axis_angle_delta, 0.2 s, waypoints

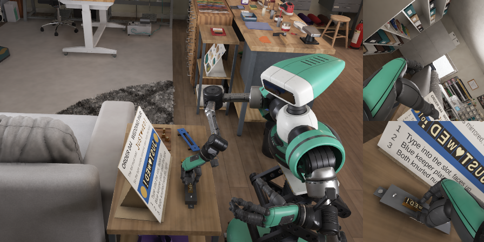R 494 47 40, -3 5 -100, 99 -10 -4, 10, tips 15 29 124, 15 65 126, 6 43 72, -10 41 64, -22 40 58. L 401 446 377, 65 -75 11, -76 -65 1, 96, tips 15 12 123, 21 -106 124, 4 -106 125, -13 -107 122, -28 -104 102. Base. Camera 678 1100 1029, -10 -84 -54, -99 9 6

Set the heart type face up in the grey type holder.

right position: -0.1 -0.2 1.1; gripper: 1.0; thumb: 0.0 0.0 0.0; index: 0.0 0.0 0.0; middle: 0.0 0.0 0.2; ring: 0.0 0.0 0.1; little: 0.0 -0.1 0.1
left position: 0.0 0.0 0.0
